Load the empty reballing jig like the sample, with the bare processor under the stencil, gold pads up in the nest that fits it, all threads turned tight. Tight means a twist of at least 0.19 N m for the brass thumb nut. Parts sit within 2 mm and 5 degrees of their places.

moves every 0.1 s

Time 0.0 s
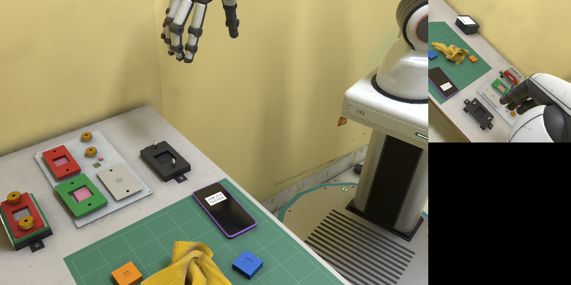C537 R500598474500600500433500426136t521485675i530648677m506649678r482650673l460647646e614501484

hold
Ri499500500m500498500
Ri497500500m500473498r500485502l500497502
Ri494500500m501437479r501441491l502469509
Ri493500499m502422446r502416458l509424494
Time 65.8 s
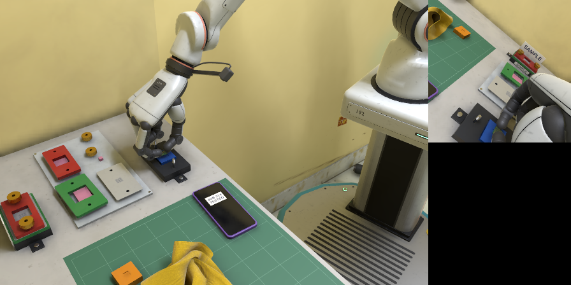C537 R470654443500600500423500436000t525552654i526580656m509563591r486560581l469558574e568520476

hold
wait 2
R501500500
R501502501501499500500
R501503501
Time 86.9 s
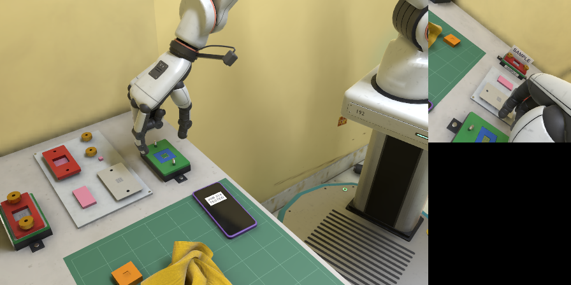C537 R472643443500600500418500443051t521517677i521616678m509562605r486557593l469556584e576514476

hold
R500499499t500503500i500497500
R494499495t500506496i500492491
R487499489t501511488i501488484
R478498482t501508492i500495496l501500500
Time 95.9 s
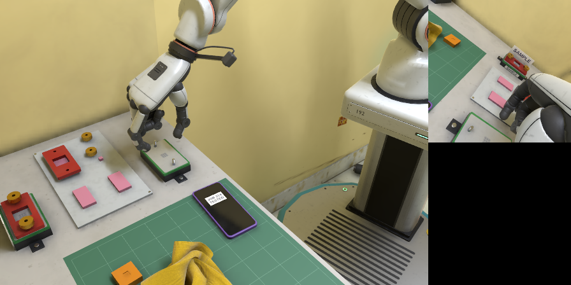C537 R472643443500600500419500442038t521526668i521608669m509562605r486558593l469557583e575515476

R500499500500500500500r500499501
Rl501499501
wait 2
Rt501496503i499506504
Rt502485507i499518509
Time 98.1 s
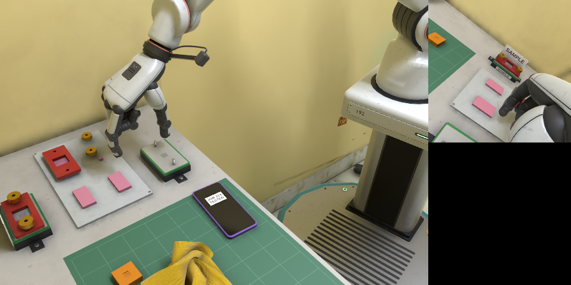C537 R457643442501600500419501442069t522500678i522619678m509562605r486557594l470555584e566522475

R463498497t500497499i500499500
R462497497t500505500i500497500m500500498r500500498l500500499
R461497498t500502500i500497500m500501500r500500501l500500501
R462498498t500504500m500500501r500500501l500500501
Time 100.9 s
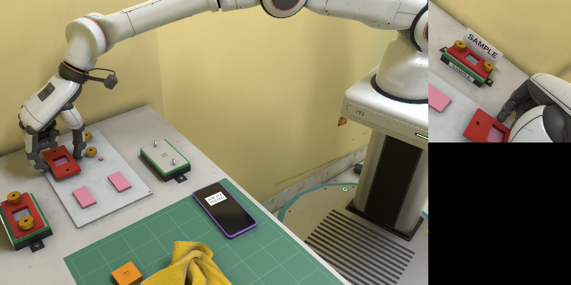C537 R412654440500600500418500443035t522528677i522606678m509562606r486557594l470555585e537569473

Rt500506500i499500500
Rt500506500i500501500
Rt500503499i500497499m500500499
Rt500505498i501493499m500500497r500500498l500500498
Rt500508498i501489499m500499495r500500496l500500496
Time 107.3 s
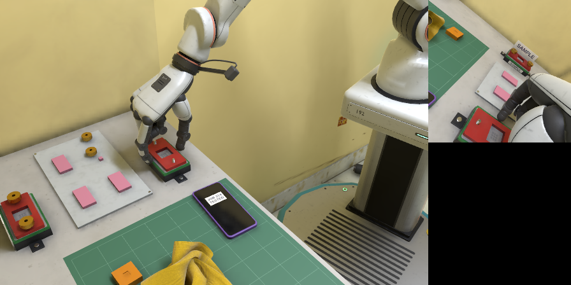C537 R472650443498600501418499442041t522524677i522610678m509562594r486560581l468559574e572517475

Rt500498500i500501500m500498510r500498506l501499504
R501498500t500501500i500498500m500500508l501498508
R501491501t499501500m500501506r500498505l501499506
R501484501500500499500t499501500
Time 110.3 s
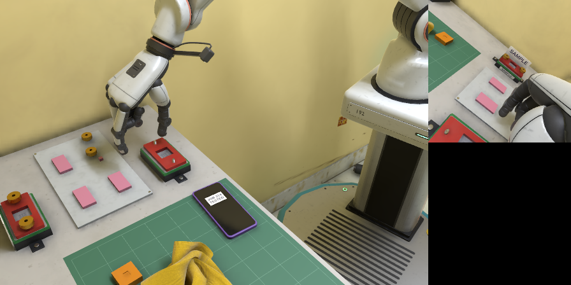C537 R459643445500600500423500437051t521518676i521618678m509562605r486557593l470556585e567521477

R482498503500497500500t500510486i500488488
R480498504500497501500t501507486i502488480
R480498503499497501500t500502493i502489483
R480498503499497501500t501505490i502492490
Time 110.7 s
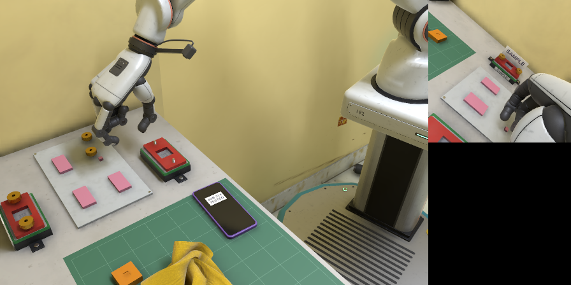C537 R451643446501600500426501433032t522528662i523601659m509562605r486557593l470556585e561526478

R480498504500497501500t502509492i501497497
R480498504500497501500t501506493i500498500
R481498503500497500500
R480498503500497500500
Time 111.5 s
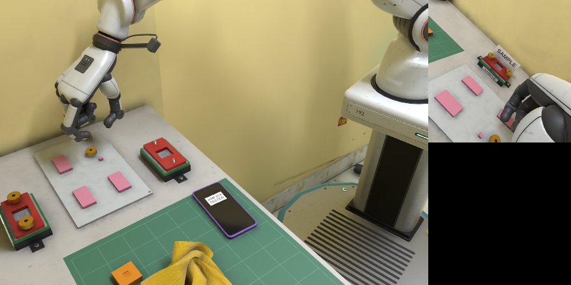C537 R433642449501600500433501426022t523536654i524597657m509562605r486557593l470556585e548542480

R488503502500498501500
R488502502500498501500
R490503502
R494504501
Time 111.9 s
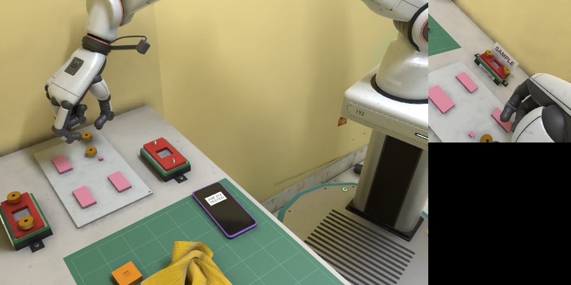C537 R428644450500600500435500424022t524536654i524597657m509562605r486557593l470556585e544549480

R498506501500499500500
R499506500
R501507500
R501506500
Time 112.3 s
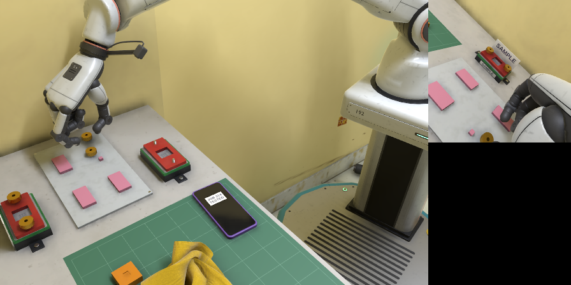C537 R427647450501600500436501423022t524537654i524597657m509562605r486557593l470556585e542553480

R501503500
hold
hold
hold
hold
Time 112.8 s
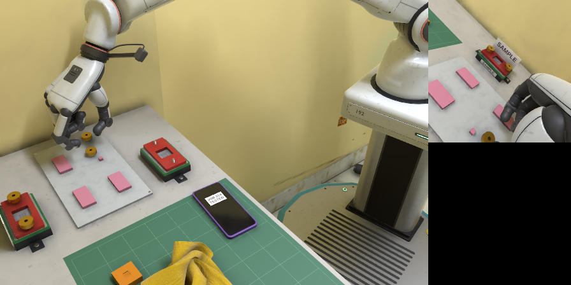C537 R426648450500600500436501423022t524537654i524597657m509562605r486557593l470556585e542553480

R502509501
R502518502
R502523503
R501518502
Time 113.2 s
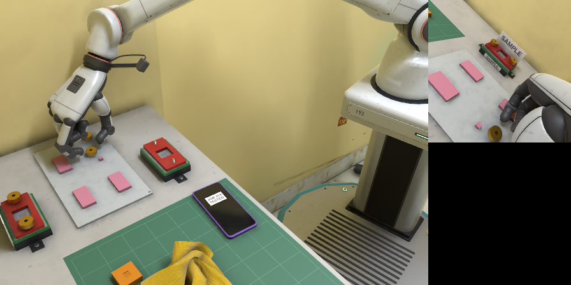C537 R427656451501600500436501423022t524537654i524597657m509562605r486557593l470556585e541556481

R502513501
R501508500
R501503500
hold
Rt500502500i500497500
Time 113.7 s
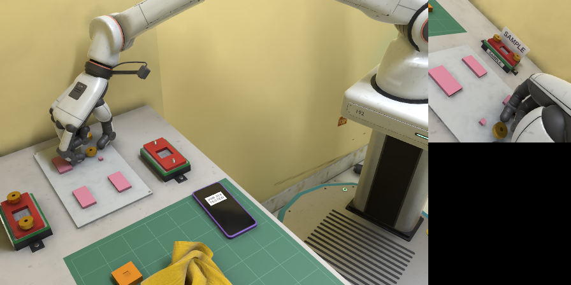C537 R427659451500600500436501423022t524537654i524597656m509562605r486557593l470556585e540558481

Rt500504500i500495500
Rt500504500
Rt500503500i500495500
Rt500502500i500495500
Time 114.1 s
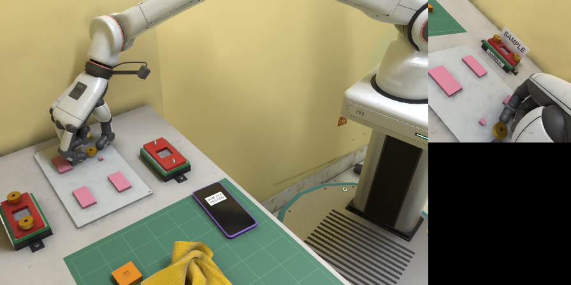C537 R427659451500600500436501423015t524540654i524592656m509562605r486557593l470556585e540558481

Rt500502500i500495500
Rt500502500i501495500
Rt500503500i501495500
Rt500503500i501495500
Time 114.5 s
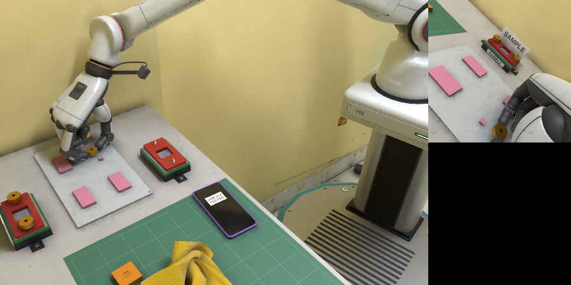C537 R427659451500600500436501423010t524543655i525587657m509562605r486557593l470556585e540558481

Rt500499500i500499500
Rt500502499i500498498m500500499r500500499l501500499
Rt501504498i501496497m500500495r500500496l501500496
Rt501506498i501495497
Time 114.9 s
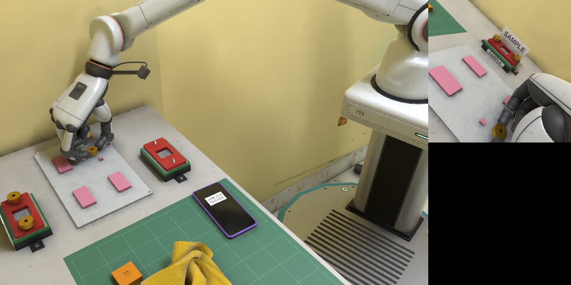C537 R427659451500600500436501423010t524543654i525586656m509562603r486557592l470556583e540558481

Rt501507498i501494498m500500495r500500496l501501496
Rm500500496r500500496l501501496
Rm500500496r500500496
Rm500500496r499501496l500501497
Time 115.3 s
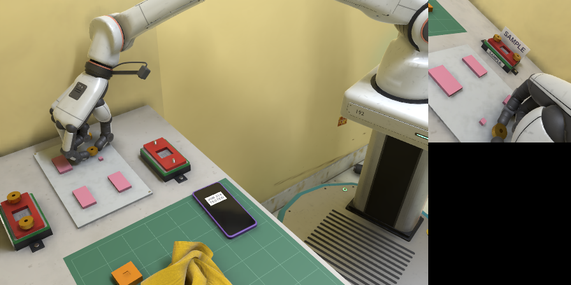C537 R427659451500600500436501423008t524544654i526585656m509562597r487557586l470557578e540558481

R501497500m500500496r499501496l500501497
R501488500m500500496r499501496l500501497
R502478500m500500496r500501496l500501497
R504470499
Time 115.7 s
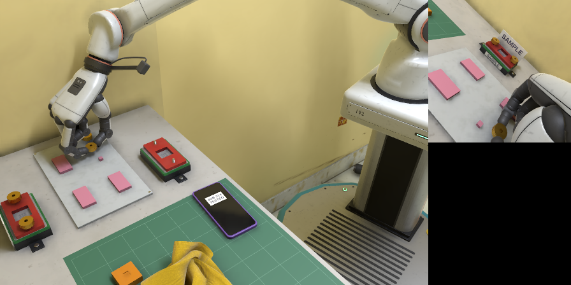C537 R427655451500600500436500423008t524544654i526585656m509562592r486557582l469558575e541555481

R508470497500499500500m500501497r500502498l500501498
R517477494500493500500
R528488492500486500500m500502498r499502499
R535496489500483500500
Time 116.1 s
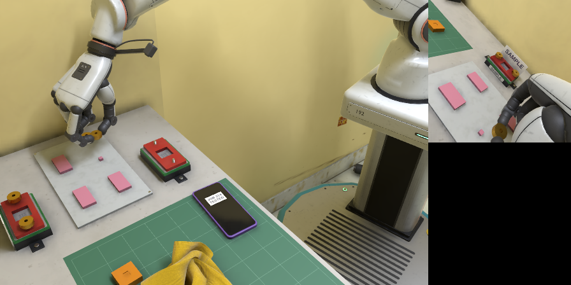C537 R433646449499600500444500417009t524544654i526585656m509563589r486559580l469559573e545547480

R539498488499482499500m500501500r499502499
R541499487499482498500
R541499488500482499500
R542499487500481499500
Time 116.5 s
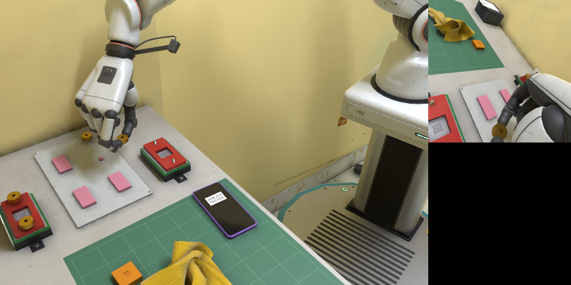C537 R450646443499600500468500405009t524544654i526585656m509564589r485561579l469559573e550538479

R541499487500481498500
R541499487500481498500
R541499487500481498500
R539500488500482498500
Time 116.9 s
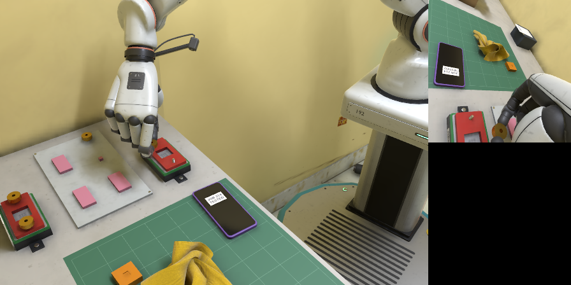C537 R467646437499600500495500400009t524544654i526585656m509564589r485561579l469559573e555533477

R534501489500484498500
R523506493500490499500
R513509497500495499500
R506508500
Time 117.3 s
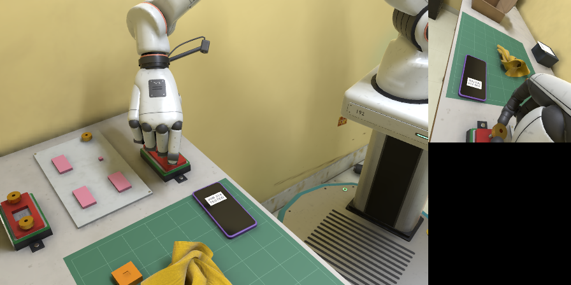C537 R477648434499600500511501401009t524544654i526585656m509564589r485561579l469559573e557531475

R502502500
hold
hold
R500501500
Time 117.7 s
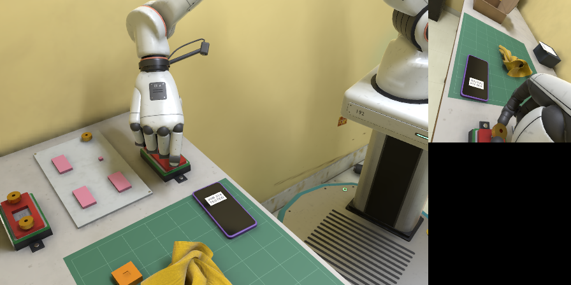C537 R477649434500600500512500401009t524544654i526585656m509564589r485561579l469559573e556531475

R499502500
R500502500
R501502500
R502502501
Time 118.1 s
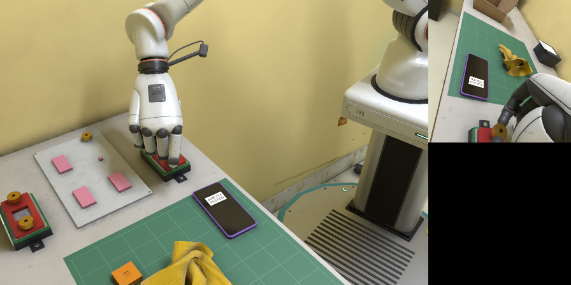C537 R477650434500600500512500401009t524544654i526585656m509564589r485561579l469559573e555532475

R501501501
R501501500
R501501500
hold
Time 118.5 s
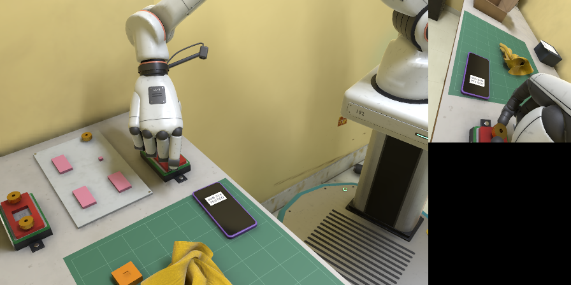C537 R477651434500600500512500401009t524544654i526585656m509564589r485561579l469559573e555533475

hold
hold
R501500500
R501501500500501500500
R501501501500508500500
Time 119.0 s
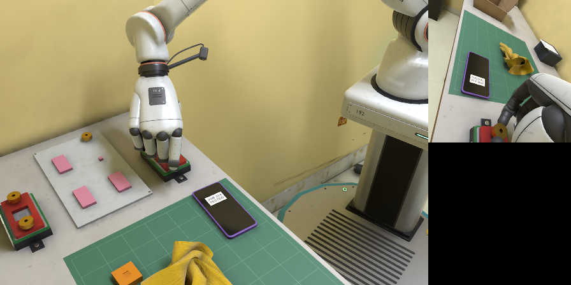C537 R477652434500600500511500401009t524544654i526585656m509564589r485561579l469559573e555533475

R501499501500516500500
R501499502500519500500
R501499502500518501500t502504499i501496499
R501499502500512501500t501501500i500499500
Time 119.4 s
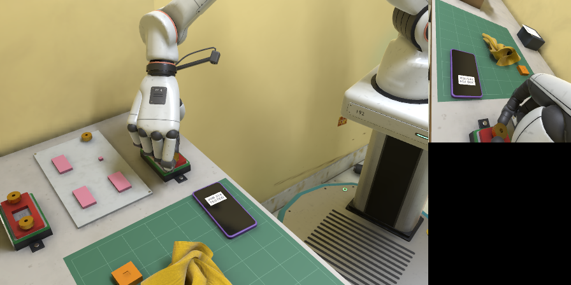C537 R477652434501600500486500401009t524544654i526585656m509564589r485561579l469559573e559528476

R501499501t500499500i500501500
Rt500498500
Rt500498500i500501500
Rt500497500i500502500
Rt500495500i499507500m500499503r500499502l500499502
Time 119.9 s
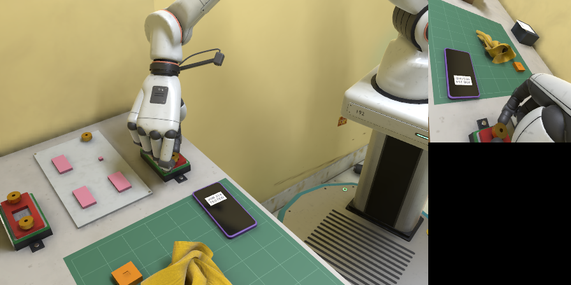C537 R477652434500600500482500402013t524542654i526588657m509564589r485561579l469559573e560527476

Rt499494500i498511499m500499508l500500504
Rt500496500i499508499m500497511r500497509l500498505
Ri499503500m500498510r500498506l501497508
R501498500m500500508r500499504
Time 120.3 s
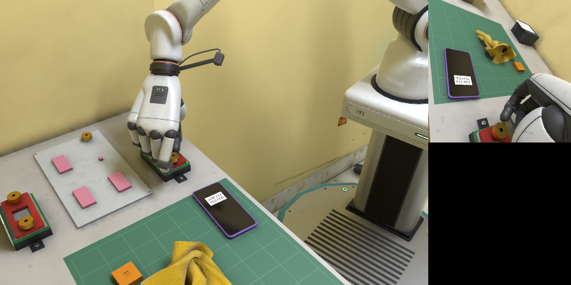C537 R477652434500600500482500402021t524537654i524597656m509561600r486558587l468557578e560527476

R502493501505500499500r500500503l501500504
R502487502511500498500m500501503r500500503l501500502
R502485503515499498500l501500502
R502488505515499498500r500500503
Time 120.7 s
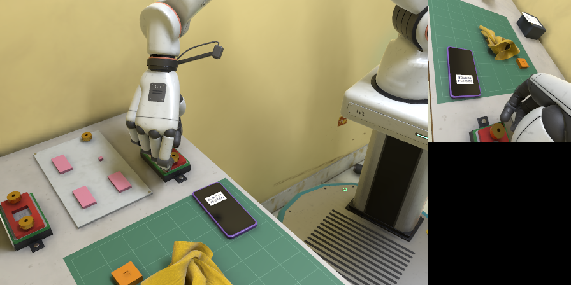C537 R477648436503599514483514402022t524537654i524597657m509562605r486558590l469556583e562525473

R501494505511500499500r500500503l501499501
R500500506r500500503
R496502507502500500500l501500501
R492502510
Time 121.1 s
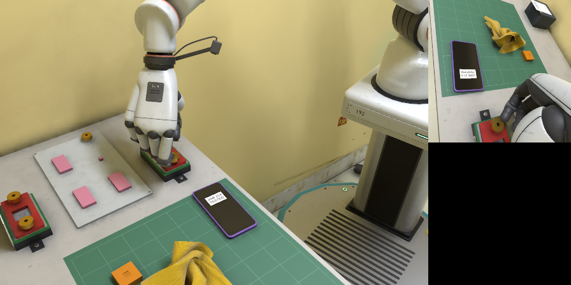C537 R477647439504597523483524404021t524537654i524596656m509562605r486558593l470555584e562525471

R493502512
R497502515
R503502516
R507502515i500500501
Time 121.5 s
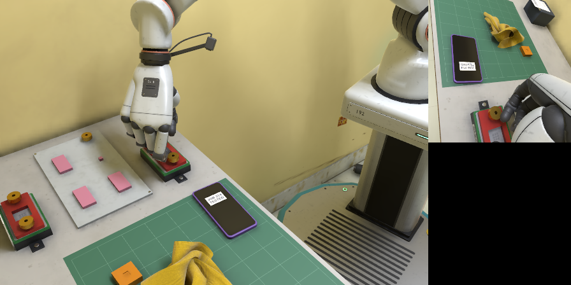C537 R475647444504597523483524404022t524537654i524597656m509562605r486558593l470556585e562526473

R512501510
R515501506
R516501500i500500501
R514501494
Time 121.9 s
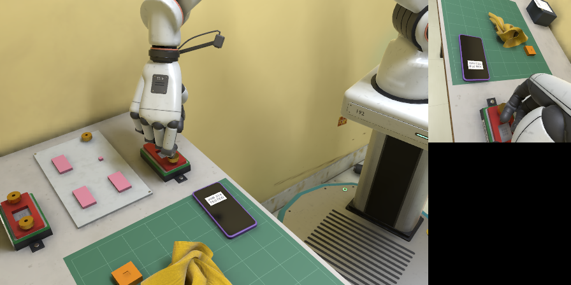C537 R479647446504597523482523404021t524537654i524595656m509562605r486558593l470556585e565523475

R510501489
R506501487
R501501485i499504501
R496501486
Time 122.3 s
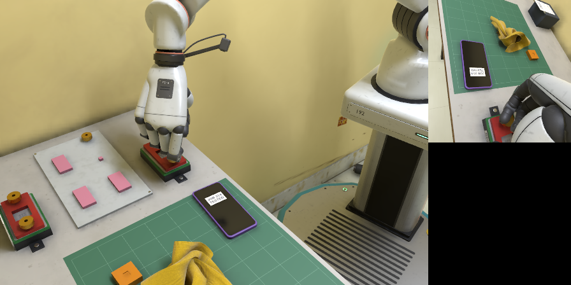C537 R482647441504597524483524404020t524537654i525593655m509562605r486558593l470556585e566522473

R490501490i499506502
R488501495i499506502
R488501501
R489502506
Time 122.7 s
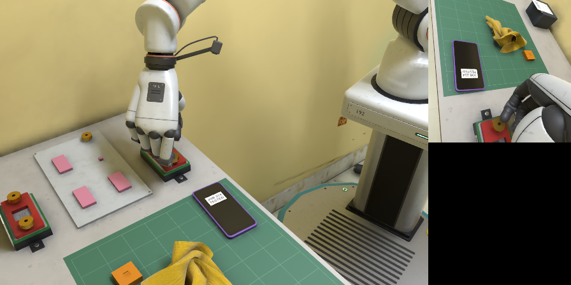C537 R477647439504597523483524404021t524537654i524596656m509562605r486558593l470556585e563525471

R492502511i499504502
R496502515i499504503
R502503516
R507503515i499501502
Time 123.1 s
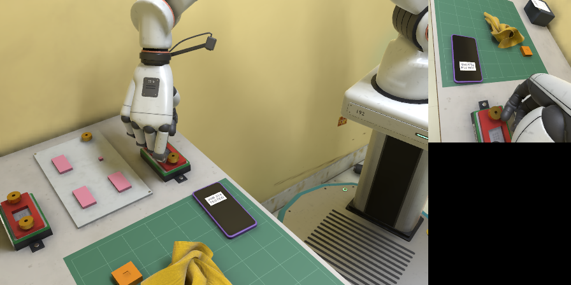C537 R475647444504597523483523404024t524536654i523600658m509562605r486558593l470556585e561526474

R512502510i500498500
R516503506i500497500
R517503500i500497500
R516502494i500499500
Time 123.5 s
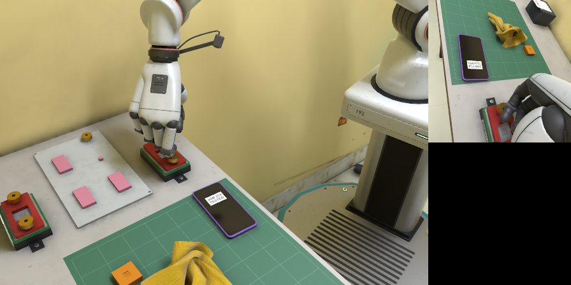C537 R479647446504597523482523404021t524536654i524596657m509562605r486558593l470556585e564523475

R511502489
R506502486
R501501485i499504501
R495500486i499506502
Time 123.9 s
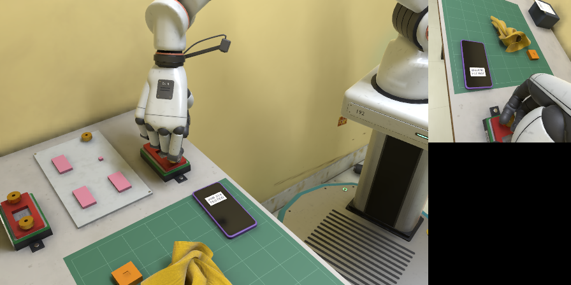C537 R482648441504597524483524404019t524537654i525592655m509562605r486558593l470556585e566522473

R490500490i498507502
R488501494i499506502
R488502501i499506502
R489502506
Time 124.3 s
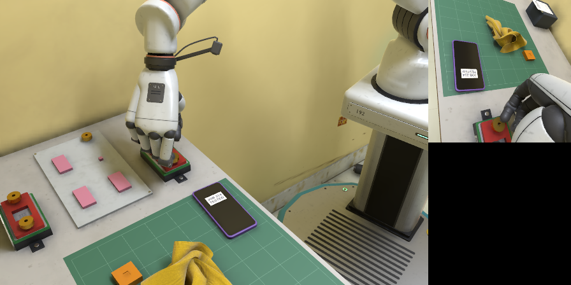C537 R477647439504597523483524404021t524537654i524596655m509562605r486558593l470556585e562525471

R492502512i499505503
R496502515
R502503516i499502503
R507504515i499501502
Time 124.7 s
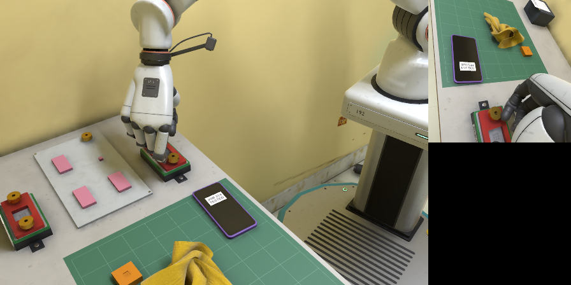C537 R475647444504597523483523404023t524536654i523600657m509562605r486558593l470556585e561526473

R512503510i500499501
R516503506i500498500
R517503500i500498500
R516503494i500499500
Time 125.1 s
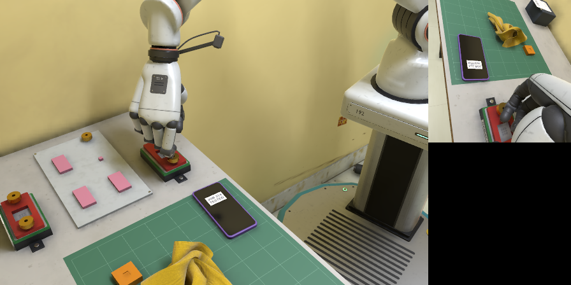C537 R479647446504597523482523404021t524536654i524596657m509562605r486558593l470556585e564523475

R512502489
R507502486i499502501
R501502485i499504501
R495501486i499506502
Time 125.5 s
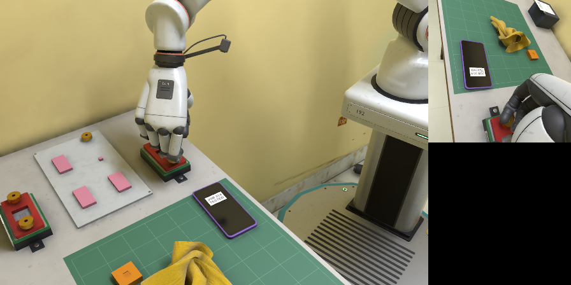C537 R482648441504597523483524404019t524537654i524593655m509562605r486558593l470556585e565522473

R491501493
R490502499i499506502
R493502501
R497502501i498505502
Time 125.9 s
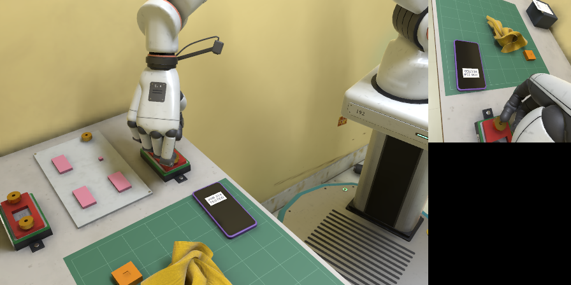C537 R478647439504597523483524404021t524537654i524596656m509562605r486558593l470556585e563525472

hold
Ri498505503
hold
hold
